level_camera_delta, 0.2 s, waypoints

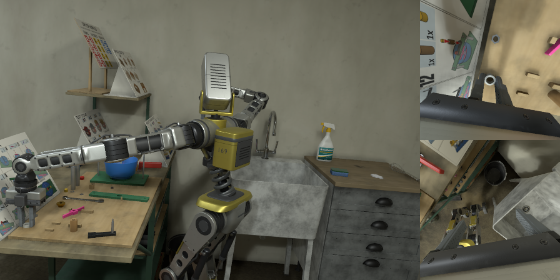R 18 282 1916, 0 100 0, 56 0 83, 110. L -577 554 1040, 1 100 0, 100 -1 4, 23. Base. Camera 580, 2 20 98, 100 -9 0

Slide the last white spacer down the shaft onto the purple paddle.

L502480508500500500477 B500500500
